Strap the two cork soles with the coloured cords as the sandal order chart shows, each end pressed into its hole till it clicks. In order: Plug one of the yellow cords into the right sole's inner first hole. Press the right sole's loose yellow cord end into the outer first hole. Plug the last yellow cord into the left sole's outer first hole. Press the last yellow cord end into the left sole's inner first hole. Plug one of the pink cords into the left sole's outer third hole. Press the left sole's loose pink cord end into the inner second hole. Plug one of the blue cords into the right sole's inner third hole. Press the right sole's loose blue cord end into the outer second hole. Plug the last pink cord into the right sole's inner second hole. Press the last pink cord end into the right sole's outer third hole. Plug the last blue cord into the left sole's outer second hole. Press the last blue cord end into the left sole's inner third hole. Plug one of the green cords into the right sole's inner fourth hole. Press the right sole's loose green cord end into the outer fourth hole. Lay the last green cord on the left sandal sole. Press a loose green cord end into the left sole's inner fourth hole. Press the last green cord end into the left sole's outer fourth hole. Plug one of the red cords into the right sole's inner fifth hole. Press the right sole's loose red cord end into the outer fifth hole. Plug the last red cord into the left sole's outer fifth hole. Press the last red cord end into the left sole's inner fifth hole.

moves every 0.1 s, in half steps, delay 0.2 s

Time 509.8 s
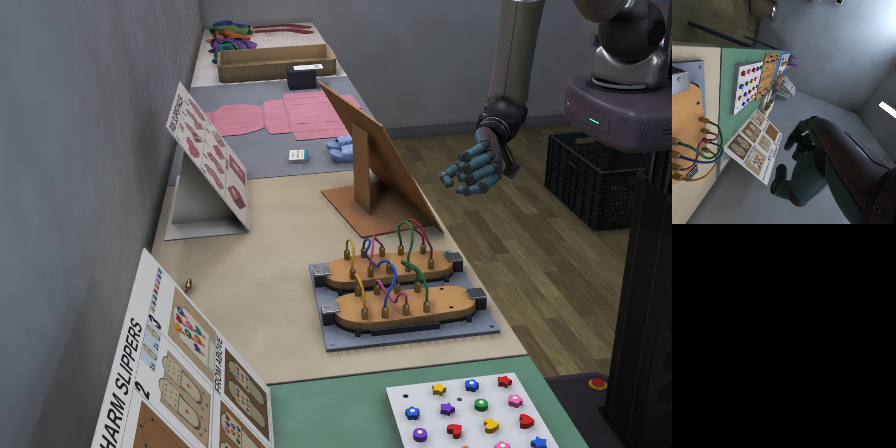C525 R541617531413534463538495408012t517528606i518566608m507543574r490540566l479539560e575513552

B535500501
B545501501
B552501501
B558500500
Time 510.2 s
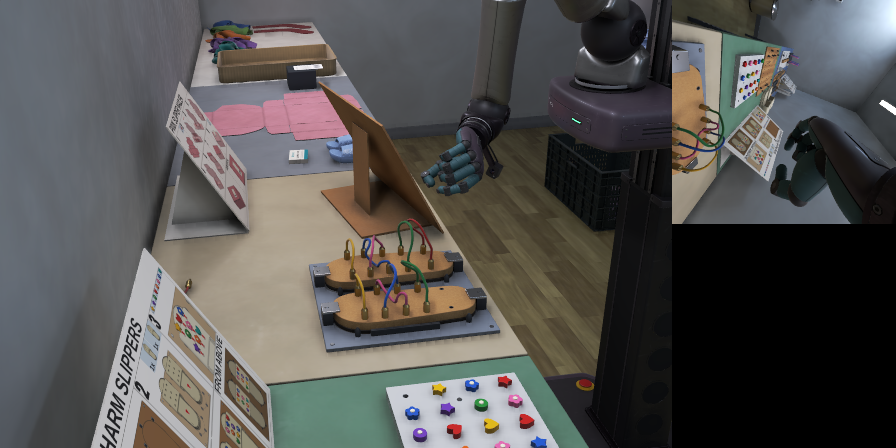C525 R531617530414534463538495408012t517528606i518566608m507543574r490540566l479539560e567513552

B562500501
B565500501
B564500501
B562500500
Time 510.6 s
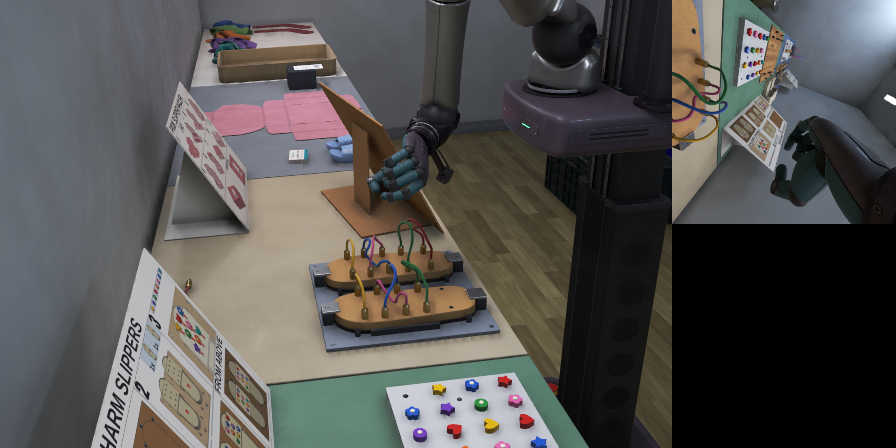C525 R503617526414534462538495408012t517528606i518566608m507543574r490540566l479539560e537513547

B558500501
B552500501
B544500501
B535500500
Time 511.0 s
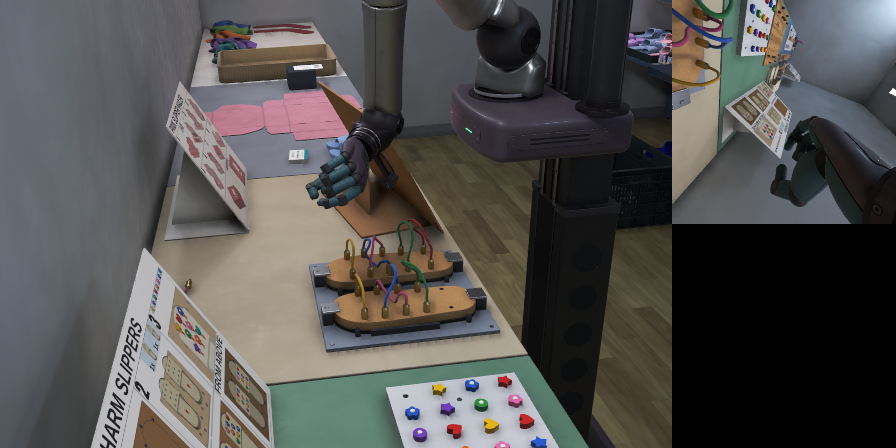C525 R478617522414534462539495408012t517528606i518566608m507543574r490540566l479539560e513513544

B525500500
B513500500
hold
hold
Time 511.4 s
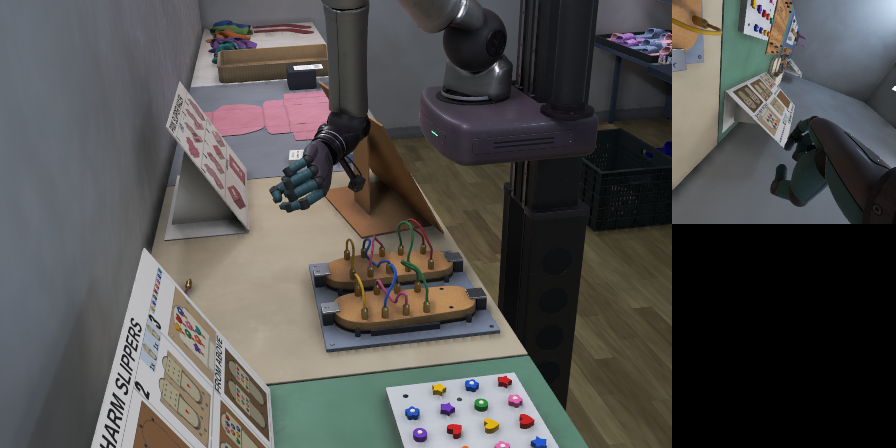C525 R467617521414534462539495408012t517528606i518566608m507543574r490540566l479539560e503513542

hold
hold
hold
hold
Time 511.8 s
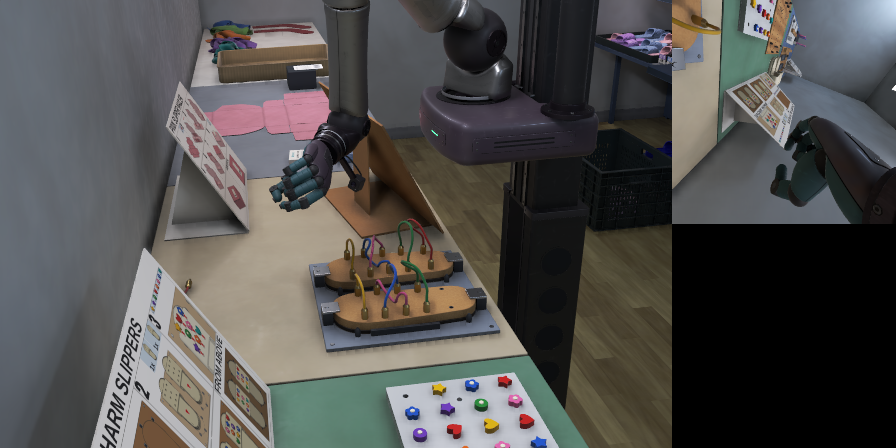C525 R468617521414534462539495408012t517528606i518566608m507543574r490540566l479539560e502513542

hold
R510514529513486497500
R512528554528470496500
R495542565543456493500
R472548557551450493500
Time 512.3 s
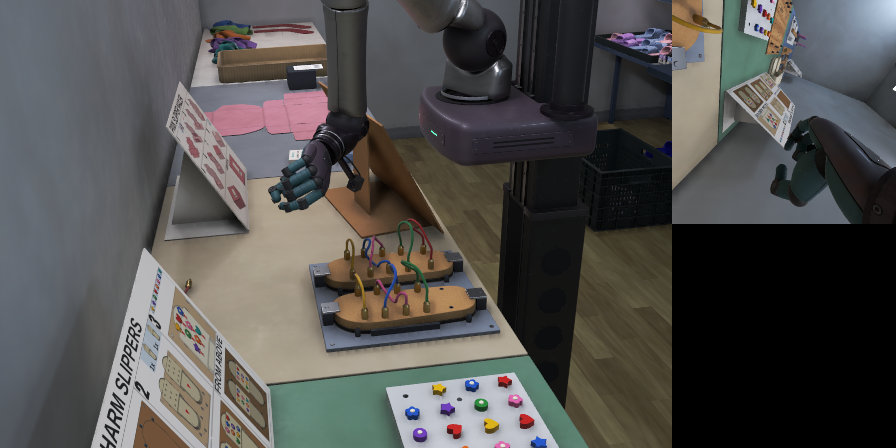C525 R468618522416536460542498409012t517528606i518566608m507543574r490540566l479539560e501514543

R447550543555450494500
R431550531559450495500
R421548523560452497500e511530453
R416546518562454498500e511542445
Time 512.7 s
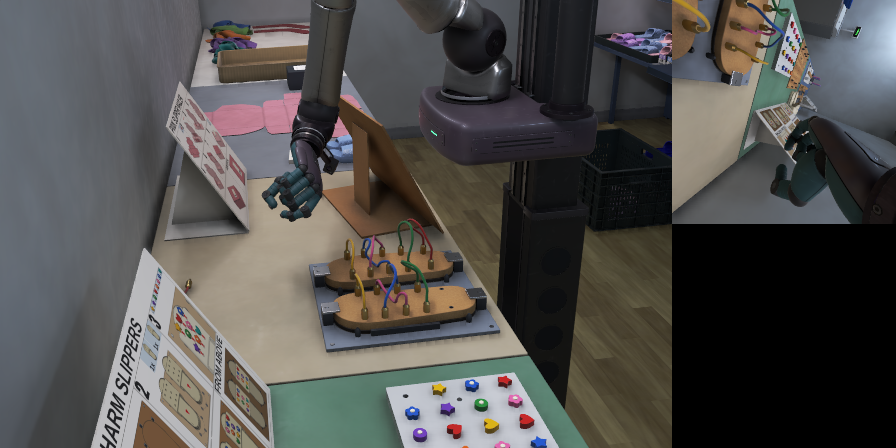C525 R463627531430551450566520427012t517528606i518566608m507543574r490540566l479539560e502515541

R415544513562458498500e510552439
R417542512564460496500
R420542510566462497500
R422540511566464497500
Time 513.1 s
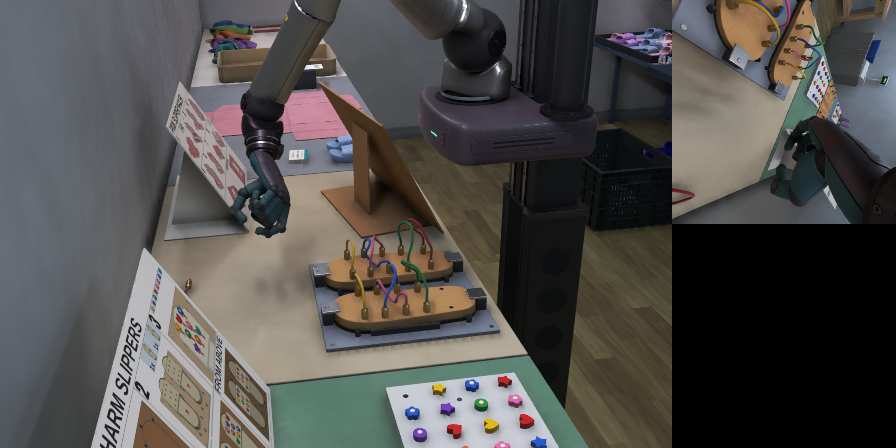C525 R450636534444569455582539458012t517528606i518566608m507543574r490540566l479539560e503523531

R425540512566466497500
R429540514567468495500
R432540517569470493500
R438540519570472491500
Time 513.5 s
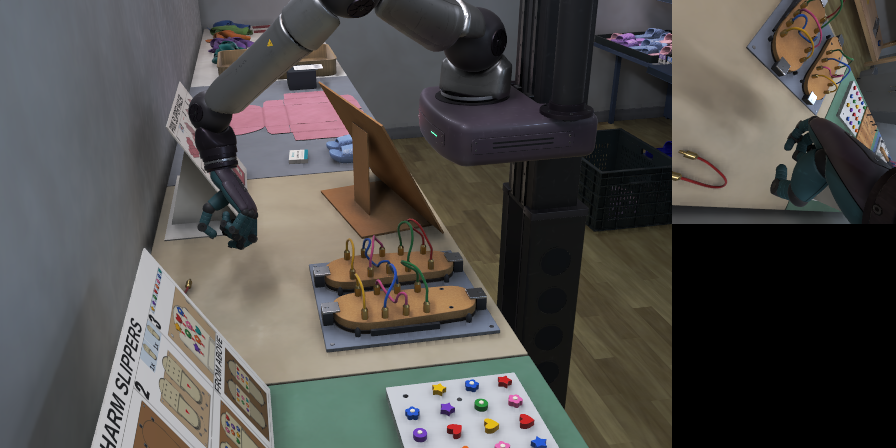C525 R438643536453583471588546489012t517528606i518566608m507543574r490540566l479539560e503533524

R445542524570472491500
R452542532570472491500
R463544545568472489500
R473544553564474488500
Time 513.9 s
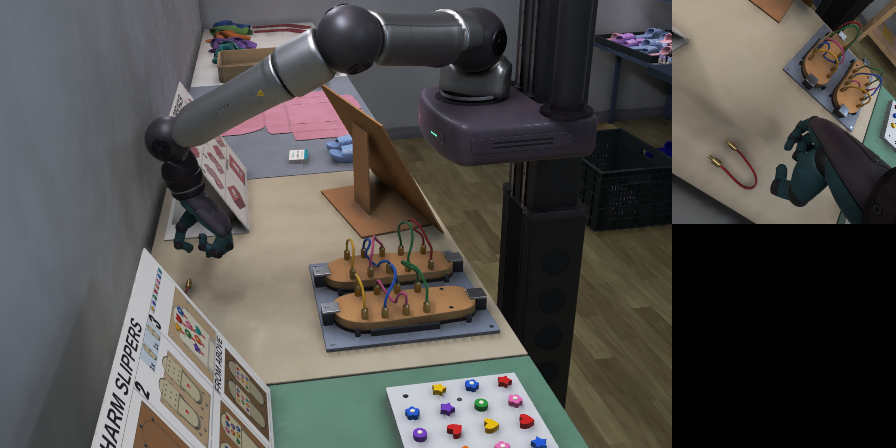C525 R427650540461592499589539523012t517528606i518566608m507543574r490540566l479539560e501553519

R488532544545482490500
R496518526526490496500
hold
hold
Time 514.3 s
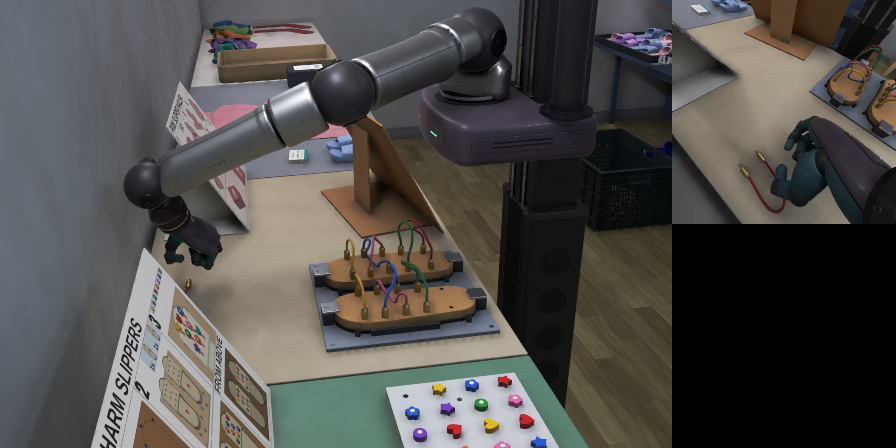C525 R422658549465589529586518548012t517528606i518566608m507543574r490540566l479539560e498574522

hold
R501498502
hold
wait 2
R503498505
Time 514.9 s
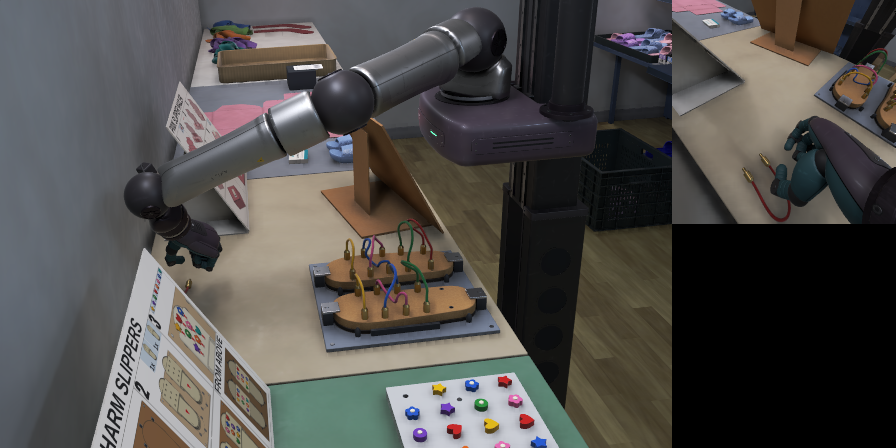C525 R422658549465589530585517549012t517528606i518566608m507543574r490540566l479539560e498575521

hold
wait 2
R492526517500494500500
R485554531500490500500
R481574539
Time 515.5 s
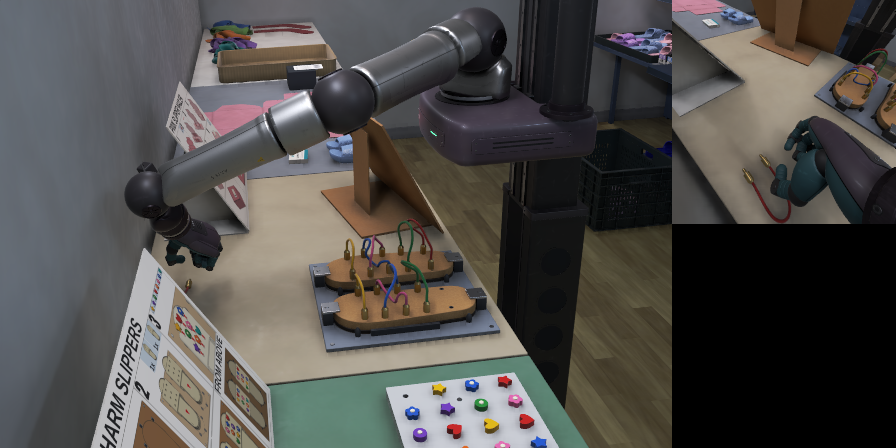C525 R422658550465589530585517549012t517528606i518566608m507543574r490540566l479539560e498575522

R484572535
R491560522
R495546513
R498532508
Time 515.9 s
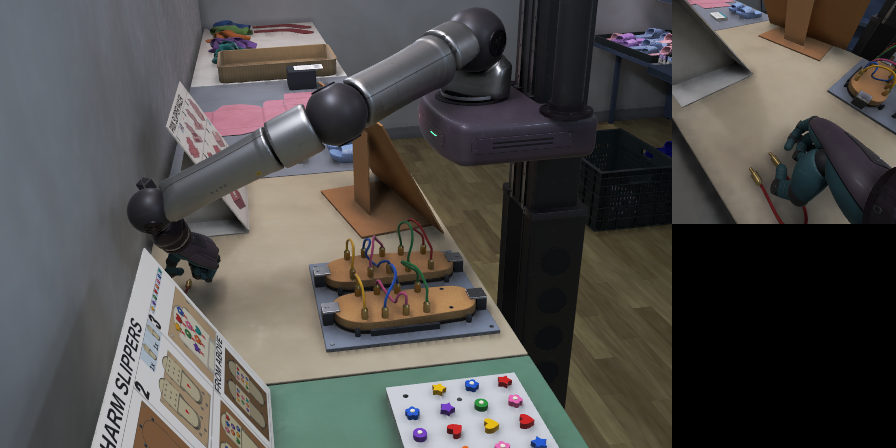C525 R419670555464589529583517553012t517528606i518566608m507543574r490540566l479539560e494584528

R501522504
hold
hold
Ri499501502
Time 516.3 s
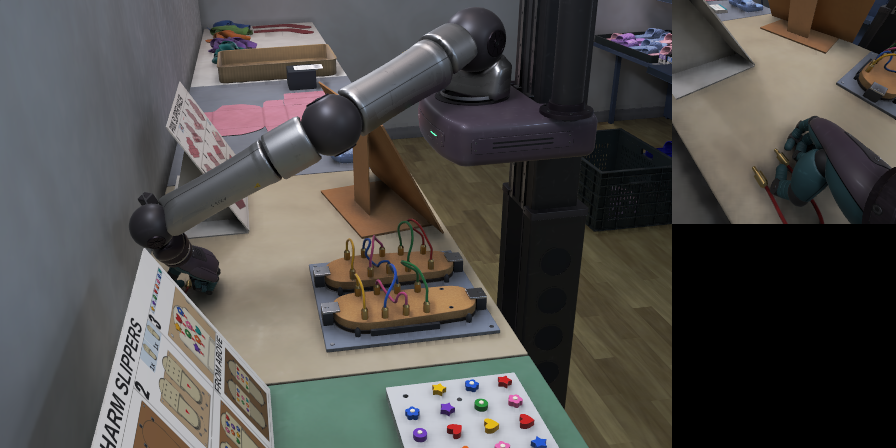C525 R418675556464588529583517553012t517528606i518565606m507543574r490540566l479539560e493587530

Rt500505500i499497502
Ri500497501
R500506500498498501500i500496501
Rt500502500i500496501
